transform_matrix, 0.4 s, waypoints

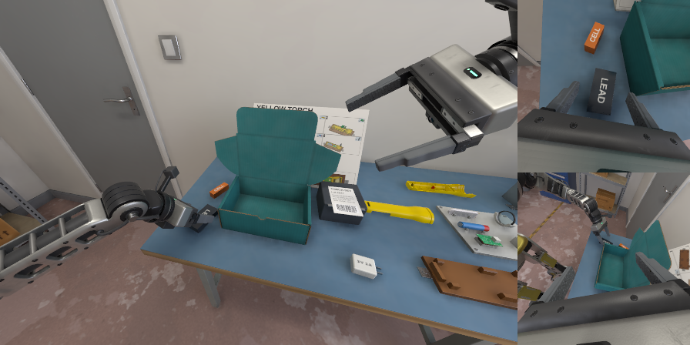R 406 -81 1144, -2 83 -55, 87 28 40, 110. L 423 277 848, 62 -19 -76, -29 -96 0, 85. Base. Camera 125 20 1243, 79 19 -58, 23 -97 0
right matrix: -0.485 0.874 -0.018 0.406 0.476 0.281 0.833 -0.081 0.734 0.395 -0.553 1.144; gripper: 0.110
left matrix: 0.732 -0.292 0.616 0.423 -0.221 -0.956 -0.191 0.277 0.645 0.004 -0.764 0.848; gripper: 0.085
base: 0.000 0.000 0.000

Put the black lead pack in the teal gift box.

right matrix: -0.485 0.874 -0.018 0.406 0.476 0.281 0.833 -0.082 0.734 0.395 -0.553 1.144
left matrix: 0.729 -0.295 0.618 0.436 -0.227 -0.956 -0.188 0.274 0.646 -0.003 -0.763 0.822
